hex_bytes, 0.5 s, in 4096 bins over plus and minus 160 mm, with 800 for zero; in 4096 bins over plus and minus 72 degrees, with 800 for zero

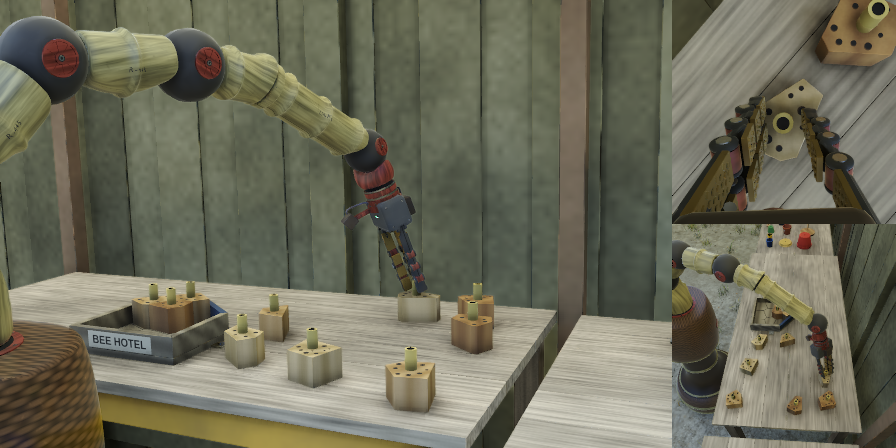R 145 335 1489, 33 94 11, 31 0 -95, 32. Camera 416, 0 15 99, 100 3 0

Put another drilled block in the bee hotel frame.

7FB7FC7F8800800800FFF
